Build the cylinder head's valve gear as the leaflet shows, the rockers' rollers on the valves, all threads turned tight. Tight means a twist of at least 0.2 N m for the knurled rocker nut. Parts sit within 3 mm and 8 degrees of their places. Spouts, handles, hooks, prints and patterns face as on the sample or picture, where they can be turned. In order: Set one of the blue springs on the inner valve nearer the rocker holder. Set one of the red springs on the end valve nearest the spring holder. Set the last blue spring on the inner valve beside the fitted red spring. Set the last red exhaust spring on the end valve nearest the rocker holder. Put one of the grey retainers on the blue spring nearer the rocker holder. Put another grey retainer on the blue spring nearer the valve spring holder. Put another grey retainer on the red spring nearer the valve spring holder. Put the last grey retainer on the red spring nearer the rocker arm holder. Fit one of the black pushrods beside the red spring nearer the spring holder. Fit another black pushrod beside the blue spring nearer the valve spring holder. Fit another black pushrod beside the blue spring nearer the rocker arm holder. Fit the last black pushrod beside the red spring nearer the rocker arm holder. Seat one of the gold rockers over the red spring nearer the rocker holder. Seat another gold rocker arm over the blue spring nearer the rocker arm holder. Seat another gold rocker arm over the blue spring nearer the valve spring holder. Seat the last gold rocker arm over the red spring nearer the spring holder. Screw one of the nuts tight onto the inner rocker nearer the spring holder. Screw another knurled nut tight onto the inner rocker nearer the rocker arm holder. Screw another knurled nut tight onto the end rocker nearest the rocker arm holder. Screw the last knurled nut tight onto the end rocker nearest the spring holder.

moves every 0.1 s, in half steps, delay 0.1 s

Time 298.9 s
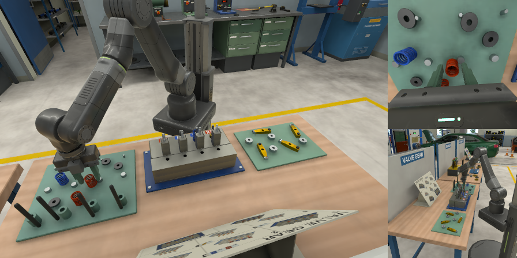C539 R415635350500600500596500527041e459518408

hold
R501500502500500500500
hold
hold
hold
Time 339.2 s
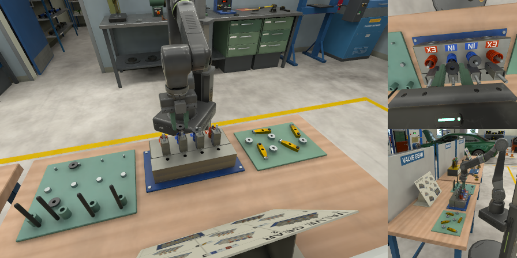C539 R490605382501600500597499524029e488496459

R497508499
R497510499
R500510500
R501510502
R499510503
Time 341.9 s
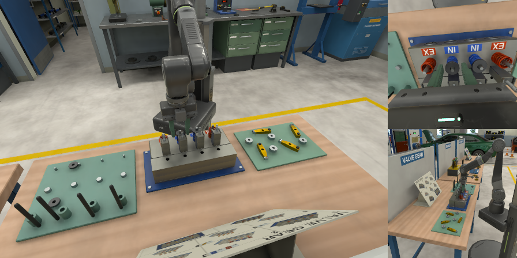C539 R490612382500600500597500525040e489496454

R485442501500496500503
R461422496500488500500
R438420494500480500500
R416452491500474500500
R402492489500470500500
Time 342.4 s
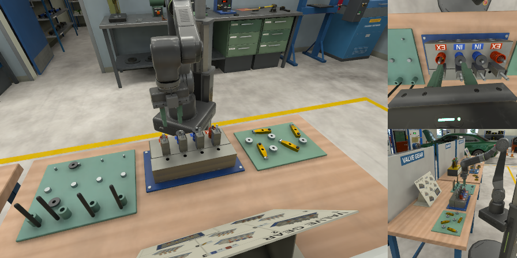C539 R482598381500600500594499533040e487496462

R389528486501466502500
R382544485499462503500
R379552486500462500500
R380554488500462500500
R380554488499462503500
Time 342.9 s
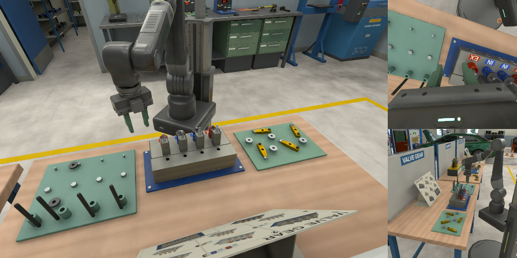C539 R456602378501600500581499558043e483497451

R381552487499462503500
R380552485499462503500
R379554486499462503500
R380554488501460502500
R381554487501460502500
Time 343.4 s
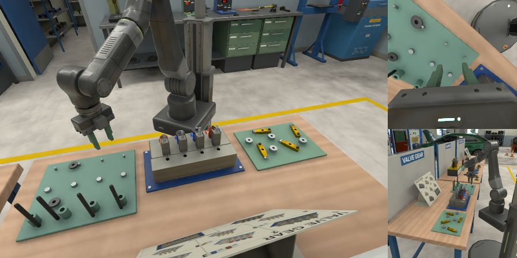C539 R424615374501600500557499582043e468504432

R386552487498464501500
R395550488498466501500
R421544491499474503500
R449538495499484503500
R478524499501492502500
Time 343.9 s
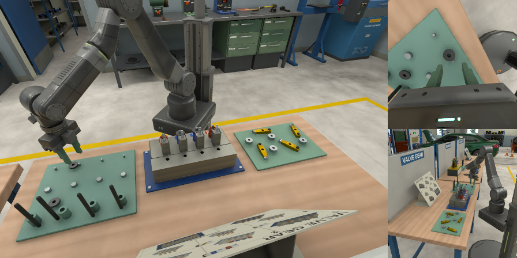C539 R392630370501600500525500597043e449515419

hold
hold
hold
hold
hold
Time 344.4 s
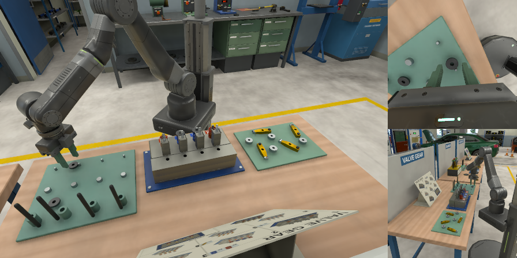C539 R390633370500600501521499598043e446518417

hold
R503498501
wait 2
R503514501
R503528501
R503528501
R501518502
R501510502
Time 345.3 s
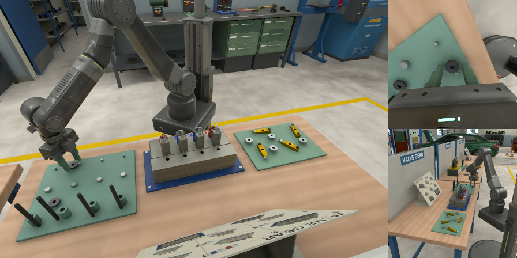C539 R390638370500600501521499598043e445519415

hold
hold
R503498501498500501481
hold
hold
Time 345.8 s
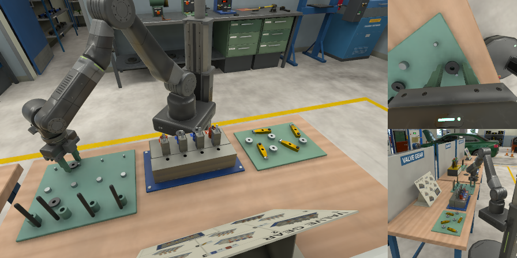C539 R390639370500600500521500598043e444520414

hold
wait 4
R505472502500502500500
R514448502500504500500
R542438505500514500500
R572444508500526500500
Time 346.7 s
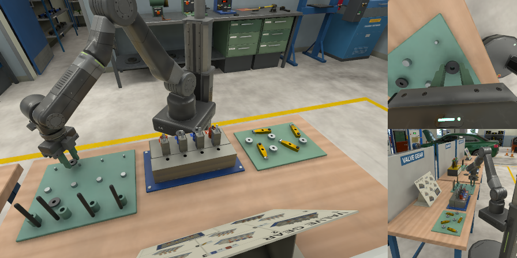C539 R391634370500600500523500597030e447517417

R599448509500536500500
R613450511500540500500
R616452512501542497500
R616452512501544497500
R616454512500544500500
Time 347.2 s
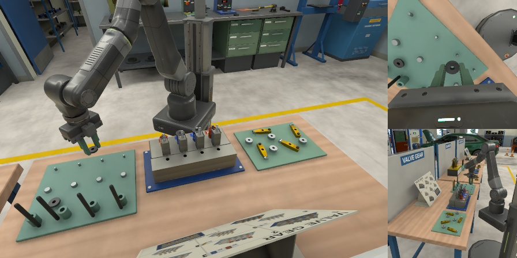C539 R416620372500600500552500585030e465506428

R619452513500544500500
R619452513499542498500
R616452512499542498500
R616454512501544497500
R616456512501544497500
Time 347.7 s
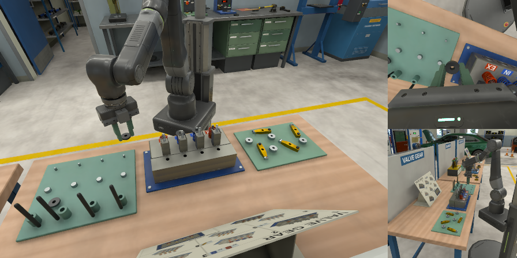C539 R447608375499600500582501558030e481498445

R609472511499540498500
R597490510499536498500
R569512505501526497500
R539526504502514499500
R515520499500506500500
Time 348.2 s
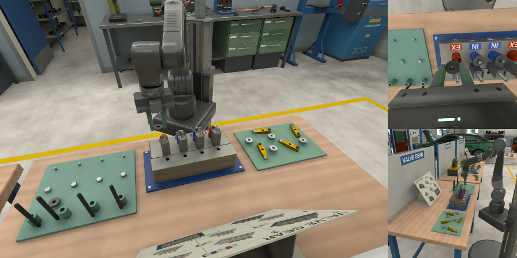C539 R473603378500600500596500527030e487496456

R504506500
hold
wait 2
R500500500
hold
R497502499
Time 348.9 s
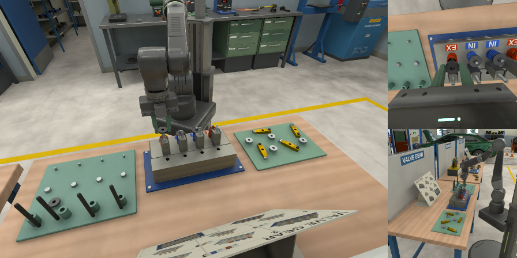C539 R475605378500600500597500524030e487496455

hold
hold
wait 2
R501502502
R501504502
R498508501
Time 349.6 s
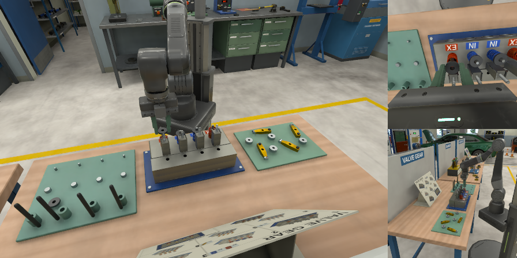C539 R475606378500600500597500524030e487496454

R498510501
R500510500
R501510502
R499512503
R499512503
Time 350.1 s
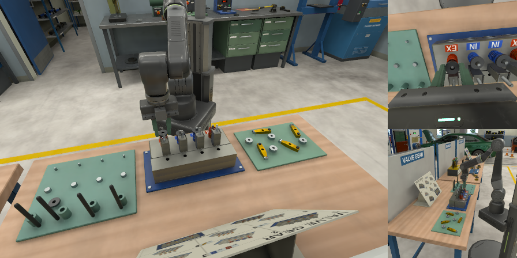C539 R475609378500600500597500525030e487497453

R500510500
R500510500
R500510500
R499508503
hold
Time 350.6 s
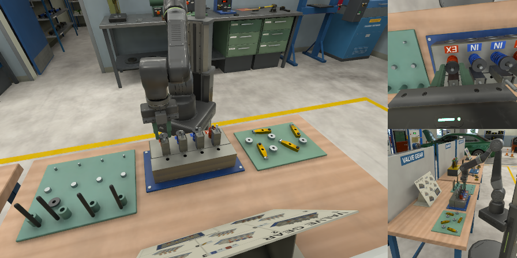C539 R475612378500600500597500525030e487497450

hold
R500502500
hold
R500502500500500500510
hold
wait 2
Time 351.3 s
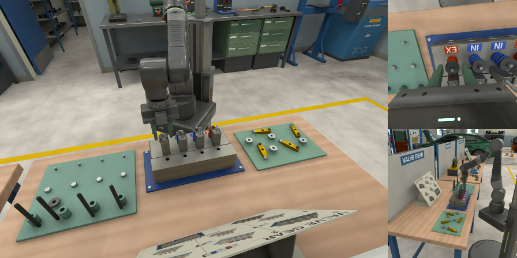C539 R475612378500600500597500525040e487497450

R497486499
R495458498
R483432492499500498503
R466418483497500499500
R444428471
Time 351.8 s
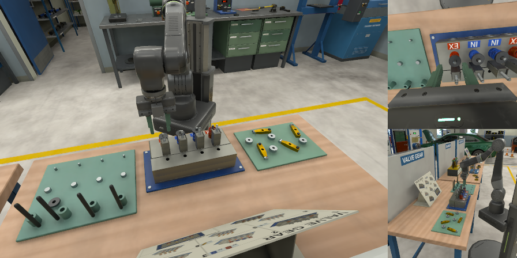C539 R473602376501600499597500525043e487496454

R424462461497498499500
R410500449497498499500
R401530445496500500500
R399548446496500500500
R399554446494498501500
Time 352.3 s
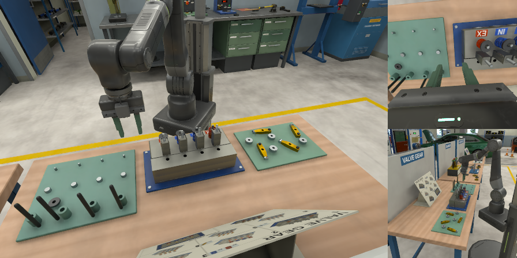C539 R451599364502600496597499525043e482498445

R399554446494498501500
R399554446493498499500
R399554446
R400554447496500500500
R402554447494500501500
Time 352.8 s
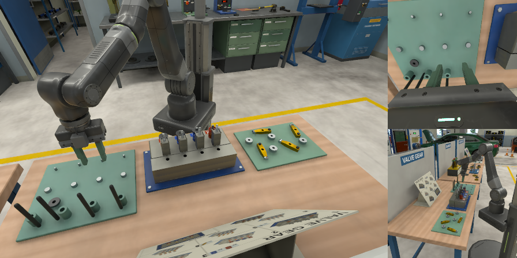C539 R424613349503600492596499527043e468507423

R402554447494498501500
R405552448494498501500
R408552450
R425548458496500500500
R450542473
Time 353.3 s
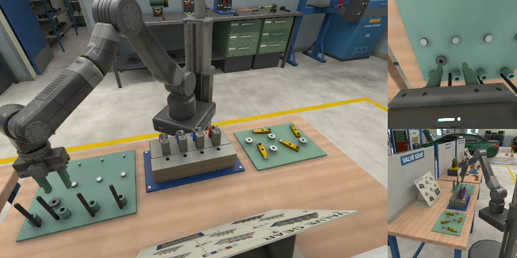C539 R398628336504599488596500528043e451523405

R474530486
R490514493498500501500
R499502498
hold
hold
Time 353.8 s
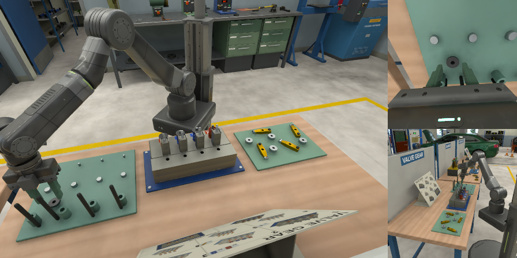C539 R392633332504599487596500528043e445530400

hold
hold
R504496503
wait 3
R501514502
R501528502
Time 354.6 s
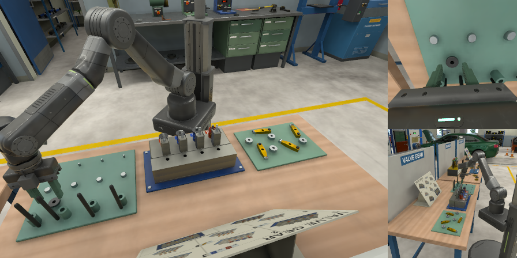C539 R393633333504599487596500528043e445530401

R501530502
R501520502
R503510501
R503502501
hold
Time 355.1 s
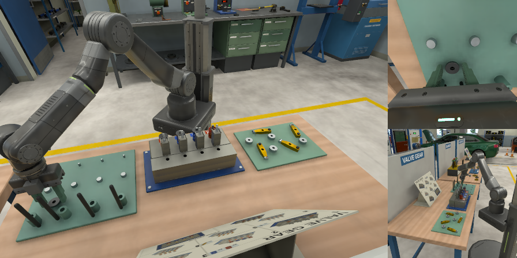C539 R393639333504599487596500528043e444532399

R501498502500500500481
hold
hold
hold
hold
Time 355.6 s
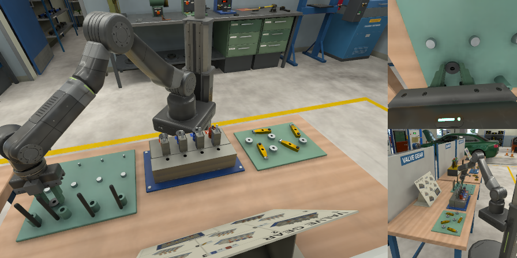C539 R393639333504599487596500528031e444532399

hold
R511476506
R526452512
R557440526
R583444541
R601446545
R604446546
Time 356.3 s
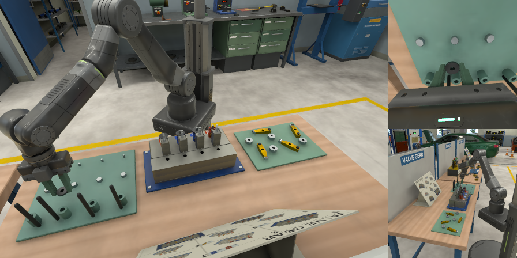C539 R404628338504599487596500528031e453522406

R604446548
R604446548499502498500
R604446548
R604448548
R606448547
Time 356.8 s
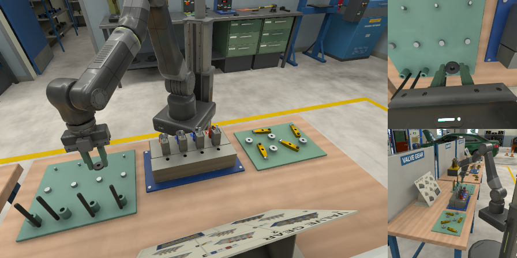C539 R431614350504599486596500527031e470506425

R605446546
R604446546502502499500
R604448548
R607454549
R608464551
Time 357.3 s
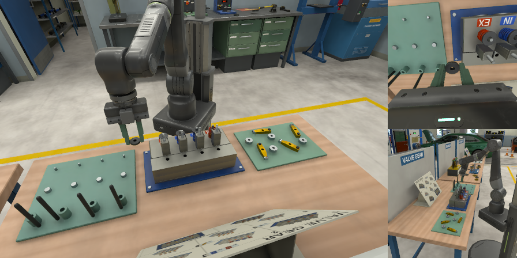C539 R457602361503599487597500526031e483498447

R610480550
R614492550
R615498552499502498500
R615498552
R614500550
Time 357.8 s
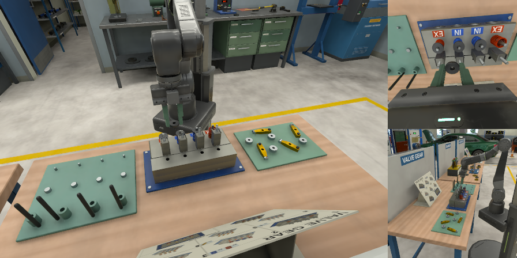C539 R489596376503599486597501525031e487495466

R611504548
R595518542
R575534533
R550544521502502499500
R528542509
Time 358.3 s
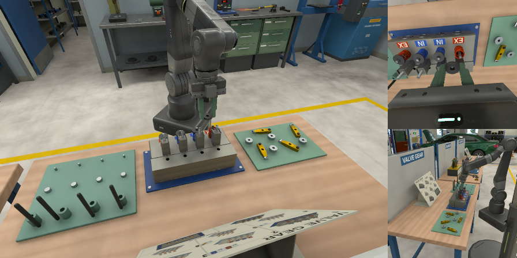C539 R515599388503599486597500525031e485495471

R512526503
hold
hold
hold
hold
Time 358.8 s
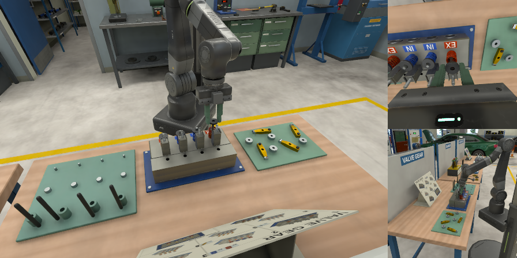C539 R519605389503599486597500524031e487495467

hold
R497500499
R497502499
R497502499
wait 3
R498500501
R498504501
R498506501
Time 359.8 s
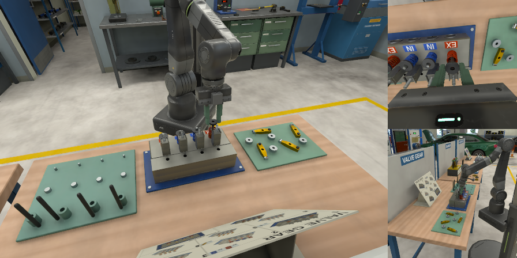C539 R519606389503599486597500524031e487495467

R498510501
R500510500
R500510500
R498510501
R498512501
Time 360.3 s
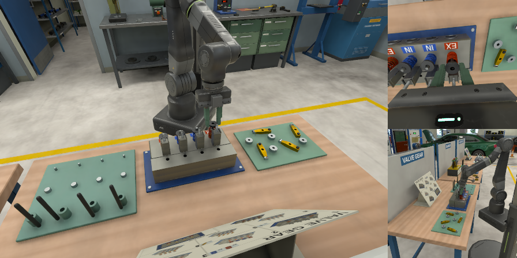C539 R519608389503599487597500524031e488496466

R497512499
R498510501
R498510501
R500510500
R500506500
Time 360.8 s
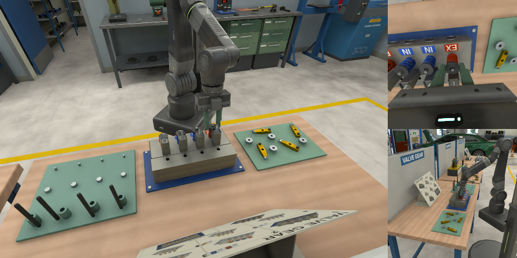C539 R519611389503599486597500524031e490496464

R498502501
hold
hold
R498500501500500500510
hold
hold
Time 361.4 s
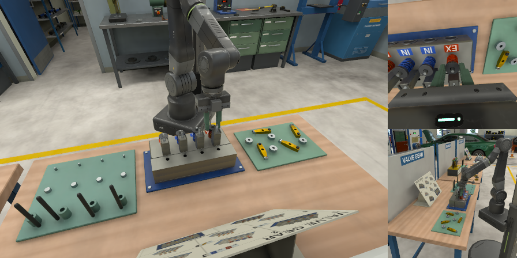C539 R519612389503599486597500524031e490496463

hold
R499496498
R496472495
R488442493500500500486
R471422485
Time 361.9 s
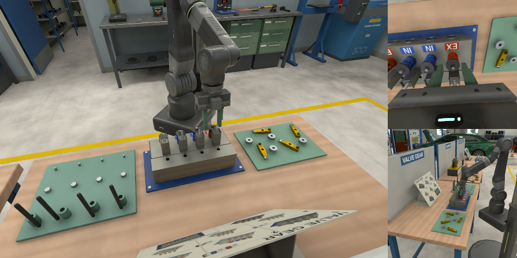C539 R518608388503599487597500524041e489496464

R453416476502498499500
R428438459503498501500
R406470447504500503500
R393492437504500503500
R387500434504500503500
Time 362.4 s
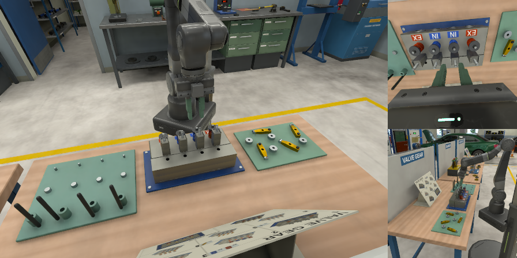C539 R501593378504599489597499525027e486495469

R386502432504500503500
R384502433504500503500
R384504433504500503500
R384508433504498503500
R384512433
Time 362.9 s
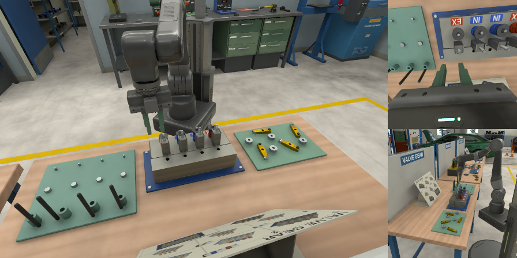C539 R471593361503600492597499526027e487497450

R385516435504500503500
R385518435504500503500
R387520434504500503500
R388520435503500501500
R388518435503500501500
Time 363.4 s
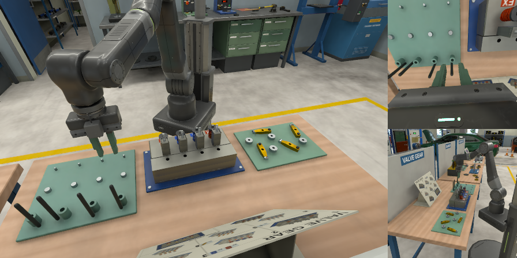C539 R440597343502600496596499526027e477505426

R386518436504500503500
R389518437
R392516440502498504500
R400516443504498503500
R424522456
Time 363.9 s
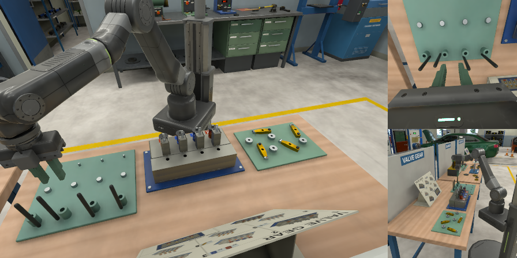C539 R410602326501600499596500527027e460521404

R451526472
R477514489
R495504498
hold
hold
